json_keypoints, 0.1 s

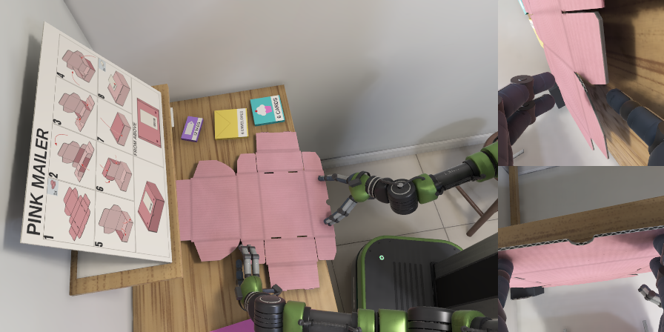R 463 -167 830, 78 18 -60, -17 98 7, 126, tips 0 -75 145, 12 74 147, -12 74 147. L 700 43 870, 31 -86 -40, 28 49 -82, 48, tips 0 33 146, 12 -32 147, -12 -32 147. Base. Camera 603 267 1966, 9 -42 -90, -99 -10 -5
{"right": {"points": [369.6, -187.9, 901.7, 475.9, -238.3, 824.9, 450.8, -94.7, 834.9], "thumb": [0.0, -74.9, 145.4], "index": [11.5, 73.9, 146.7], "middle": [-11.5, 73.7, 146.7]}, "left": {"points": [662.4, 146.2, 918.8, 709.8, 59.8, 842.3, 690.5, 26.4, 898.4], "thumb": [0.0, 32.9, 145.8], "index": [11.5, -32.3, 146.9], "middle": [-11.5, -32.3, 146.9]}, "base": [0.0, 0.0, 0.000]}

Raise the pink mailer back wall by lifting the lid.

{"right": {"points": [369.4, -187.8, 900.7, 475.3, -238.5, 823.6, 450.4, -94.9, 833.4], "thumb": [0.0, -75.4, 145.4], "index": [11.5, 73.3, 147.0], "middle": [-11.5, 73.6, 146.8]}, "left": {"points": [662.4, 145.7, 918.9, 709.8, 59.4, 842.3, 690.5, 25.9, 898.4], "thumb": [0.0, 32.7, 145.8], "index": [11.5, -32.2, 146.9], "middle": [-11.5, -32.2, 146.9]}, "base": [-0.1, -0.1, -0.001]}
